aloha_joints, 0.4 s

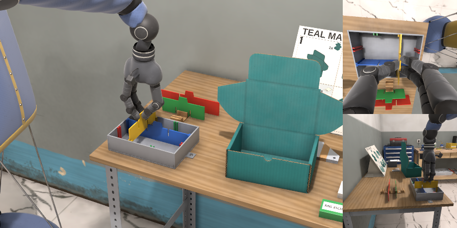R joints 133 19 -117 117 -59 35 17, 609 13 106, -8 3 -100, -98 17 8, 0, tips 0 -10 176, 15 9 177, -15 10 178. Torso joints 447. Camera 1142 -1302 924, -28 82 -50, 95 31 -2
[2.319, 0.332, -2.046, 2.038, -1.030, 0.607, 0.300, 0.00, 0.000, -0.010, 0.176, 0.015, 0.009, 0.177, -0.015, 0.010, 0.178, 0.447]

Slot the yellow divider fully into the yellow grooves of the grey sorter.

[2.294, 0.326, -2.052, 2.045, -1.025, 0.576, 0.307, 0.00, 0.000, 0.007, 0.167, 0.015, -0.004, 0.171, -0.015, -0.004, 0.171, 0.447]
